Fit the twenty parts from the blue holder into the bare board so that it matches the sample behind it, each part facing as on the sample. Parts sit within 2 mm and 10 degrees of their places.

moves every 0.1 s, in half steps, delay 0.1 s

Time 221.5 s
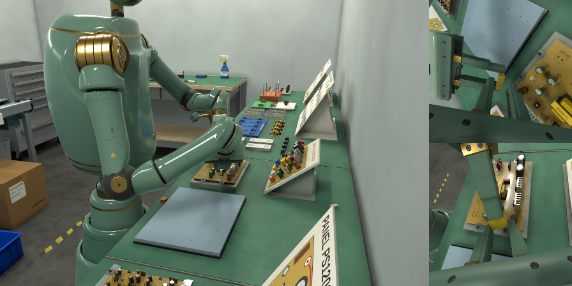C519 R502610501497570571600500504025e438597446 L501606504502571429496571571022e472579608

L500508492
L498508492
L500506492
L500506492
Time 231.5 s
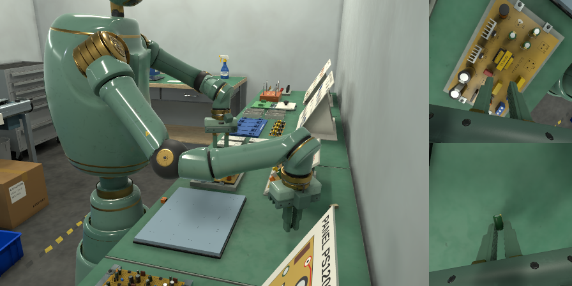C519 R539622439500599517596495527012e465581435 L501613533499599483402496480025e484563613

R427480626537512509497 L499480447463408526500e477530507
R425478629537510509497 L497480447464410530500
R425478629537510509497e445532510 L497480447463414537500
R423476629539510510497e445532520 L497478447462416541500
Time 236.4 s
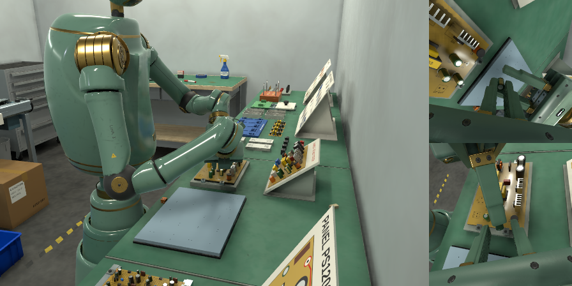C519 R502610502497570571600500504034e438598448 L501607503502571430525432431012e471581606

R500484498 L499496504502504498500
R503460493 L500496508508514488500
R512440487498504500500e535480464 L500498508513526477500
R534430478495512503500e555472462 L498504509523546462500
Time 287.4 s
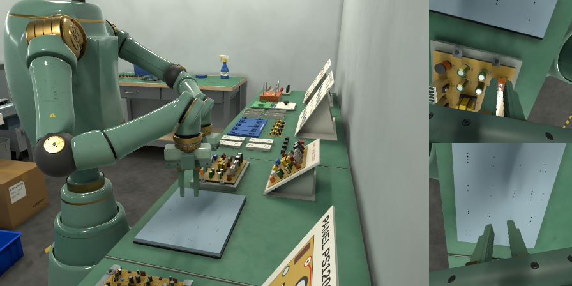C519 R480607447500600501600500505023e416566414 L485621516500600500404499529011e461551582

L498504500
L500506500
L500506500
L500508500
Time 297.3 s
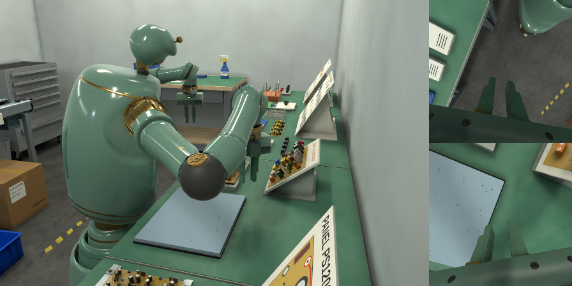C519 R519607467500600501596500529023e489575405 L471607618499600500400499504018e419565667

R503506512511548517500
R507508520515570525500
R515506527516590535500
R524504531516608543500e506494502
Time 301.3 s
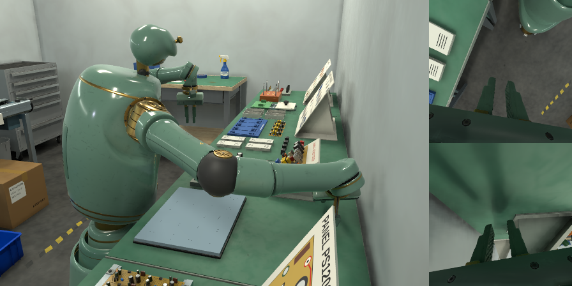C519 R578622468516565574401511511023e498576411 L471607618499600500400499504018e419565667

R505500510
R506500508
R503500510
R503500510500498500500
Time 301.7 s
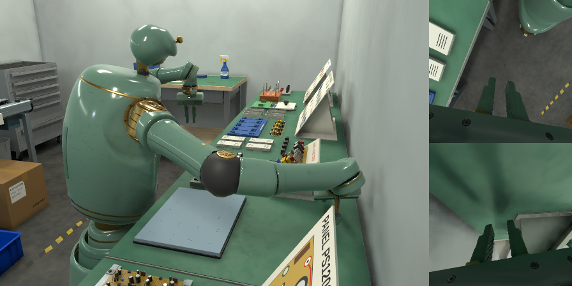C519 R579622470516565574401511511023e500577412 L471607618499600500400499504018e419565667

R503500512
R503500510
R503502510
R503502510
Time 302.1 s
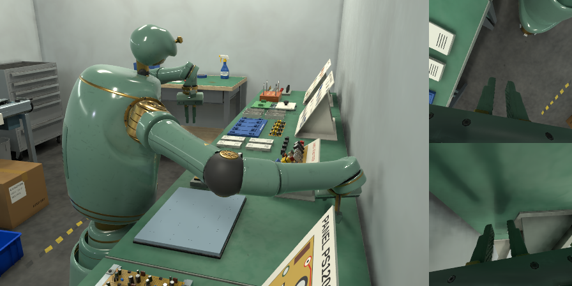C519 R580622473515565574401511510023e501577413 L471607618499600500400499504018e419565667

R503500510
R503500510
R503500510
R503502510
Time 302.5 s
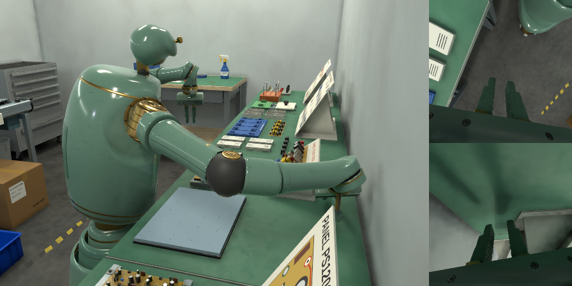C519 R581623475515565574401511510023e503578414 L471607618499600500400499504018e419565667

R503500510
R503500512
R503500512
R503502510500498502500
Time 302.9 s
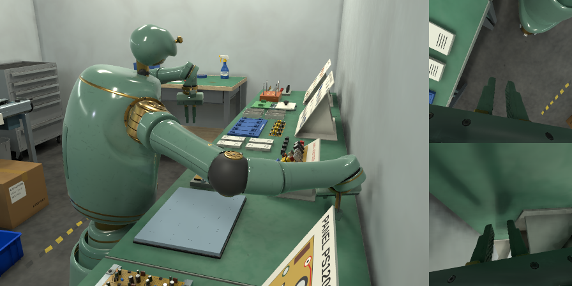C519 R582623478515565574401511510023e504578415 L471607618499600500400499504018e419565667

R504500508
R503500510
R503500512
R503500512
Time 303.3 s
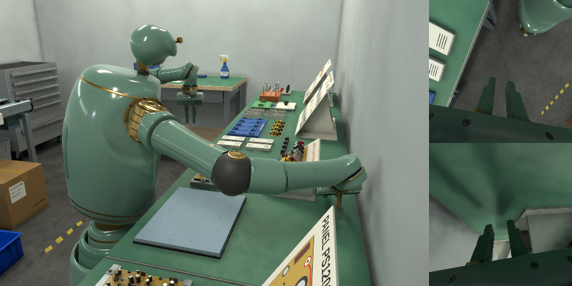C519 R582623480514565574401510509023e506579417 L471607618499600500400499504018e419565667

R503500510
R503500510
R503500510
R503502510
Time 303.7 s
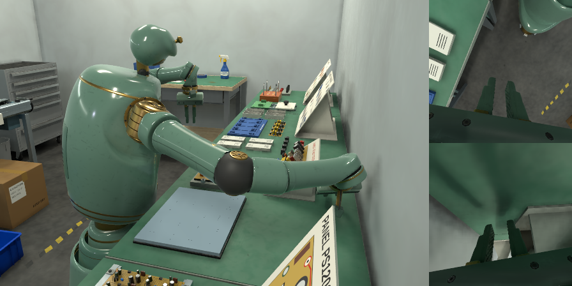C519 R583624482514565574401510509023e507579418 L471607618499600500400499504018e419565667

R503502510
R503500510
R503500510
R503500510500498500500
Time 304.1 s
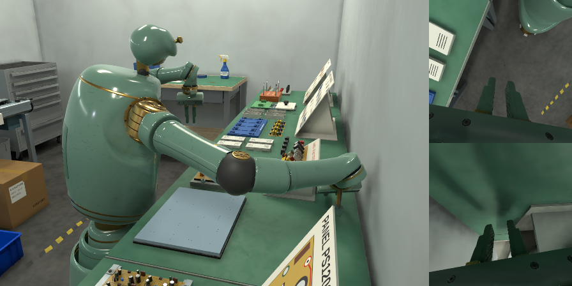C519 R584624484514565574401510509023e508580420 L471607618499600500400499504018e419565667

R503500510
R503500510
R503500510
R503502510500500502500
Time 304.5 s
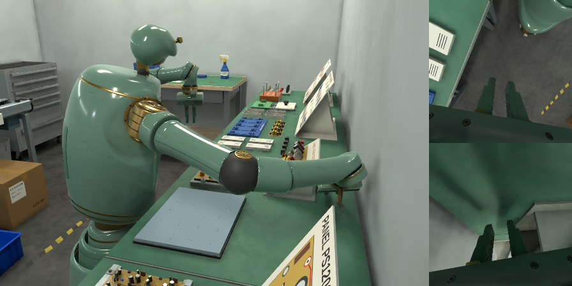C519 R585624486513565575401510508023e509580422 L471607618499600500400499504018e419565667

R503502510
R503500510
R503500510
R503500510
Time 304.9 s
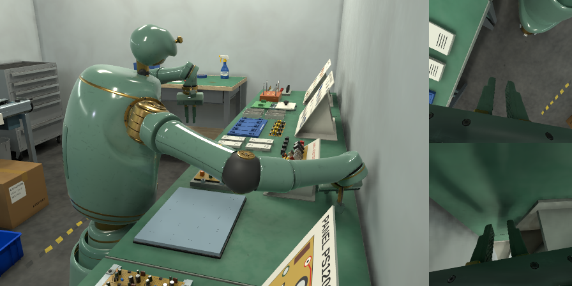C519 R586625489512565575401509508023e511581423 L471607618499600500400499504018e419565667

R503500512
R503500512
R503500510
R503500510
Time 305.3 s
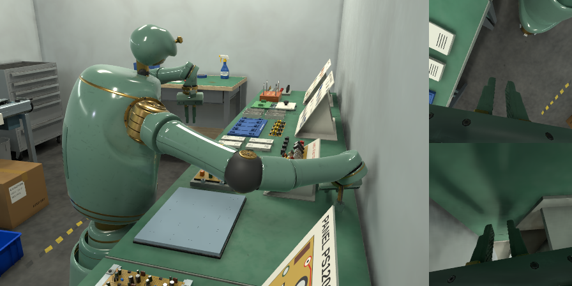C519 R587625491512566575401509508023e512581425 L471607618499600500400499504018e419565667

R503500510
R503500510500498500500
R505500510
R505500510
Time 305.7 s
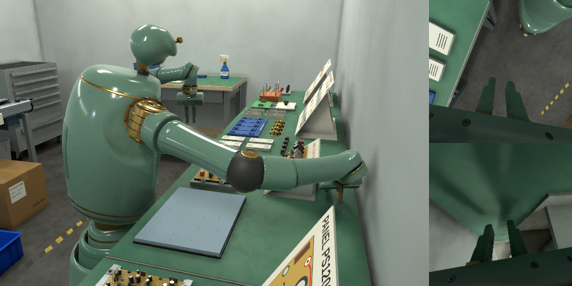C519 R588626493512566575401509507023e514582427 L471607618499600500400499504018e419565667

R503500510
R501500512
R503502512
R503502510
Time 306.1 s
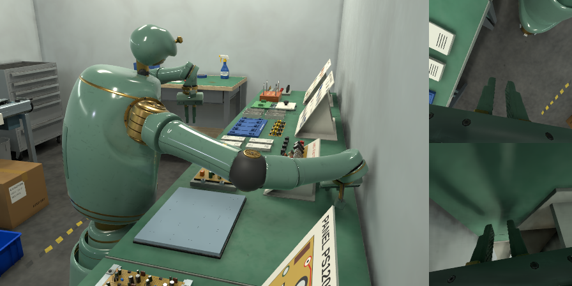C519 R589626496512566575401509507023e515582429 L471607618499600500400499504018e419565667

R504500506500500502500
hold
R500498502500500500500
hold
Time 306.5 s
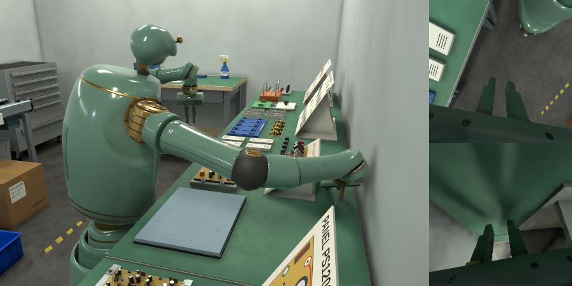C519 R590626497511566575401508507023e516582430 L471607618499600500400499504018e419565667

hold
R493498486
R487496471
R484492461500502498500
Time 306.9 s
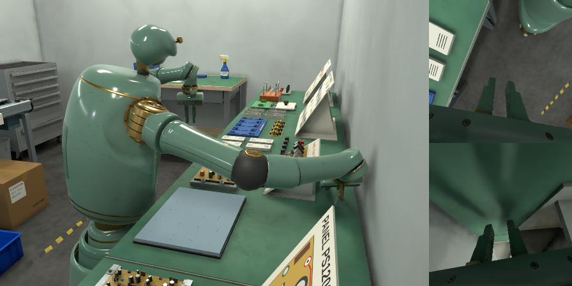C519 R589626495511566575401509507023e514582428 L471607618499600499400499504018e419565667

R482490459
R480492457
R480492457500500498500
R480492457500502498500
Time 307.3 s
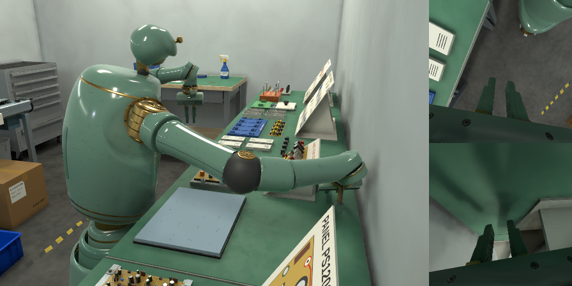C519 R585625487513566574401510508023e509581421 L471607618499600499400499504018e419565667

R480490457
R480492457
R482492457500500498500
R482492457500502498500
